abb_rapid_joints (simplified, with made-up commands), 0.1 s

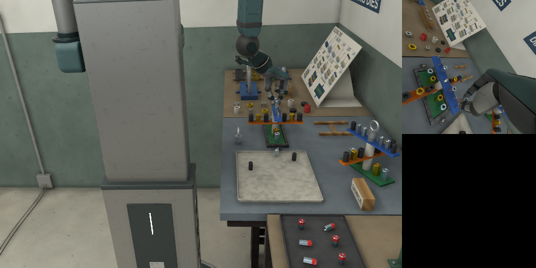R joints 74 54 129 -41 -10, 187 -408 170, -10 -4 -99, 41 -91 0, 2, tips 15 33 124, 17 56 126, 6 44 63. Torso joints 932. Base. Camera -1009 -222 662, 89 6 -46, 5 -100 -4
MoveAbsJ [74.0,53.9,129.4,-40.7,-10.1], v10, fine, tool0;
g_MoveTo 2.1;
Set_thumb [15.4,33.2,124.2];
Set_index [16.8,56.1,125.7];
Set_middle [6.3,44.5,63.3];
Set_torso [931.9];
Set_base [0.0,0.0,0.0];

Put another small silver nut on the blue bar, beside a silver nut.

MoveAbsJ [72.7,54.5,127.7,-39.7,-9.9], v100, fine, tool0;
g_MoveTo 0.0;
Set_thumb [16.5,43.9,121.3];
Set_index [18.0,45.1,122.5];
Set_middle [6.3,44.0,63.5];
